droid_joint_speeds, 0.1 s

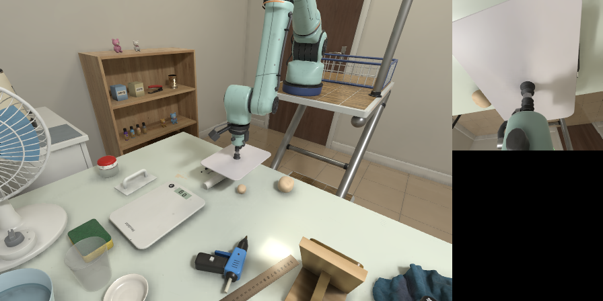R joints -8 52 2 115 -5 13 14, 744 -49 87, 0 0 -100, -1 -100 0, 0. Camera 1268 334 471, -68 -56 -48, -64 77 2

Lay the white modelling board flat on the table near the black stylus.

[0.53, -0.01, 0.05, -0.01, -0.15, 0.02, -0.36, 1.00]
